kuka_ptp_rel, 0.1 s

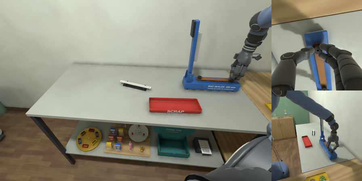R joints -14 127 -32 89 -41 37 -39, 501 -931 103, 0 0 -100, -74 67 0, 13, tips 0 -19 176, 15 18 178, -15 17 177. Torso joints 564. Camera 130 -45 589, 69 -32 -65, -42 -91 -1

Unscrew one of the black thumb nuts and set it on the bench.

PTP_REL {A1 -1.38, A2 1.45, A3 -1.35, A4 0.32, A5 3.61, A6 0.82, A7 -10.29}
GRIP(0.0)
SET_index({index_x 0.0, index_y -1.5, index_z -0.6})
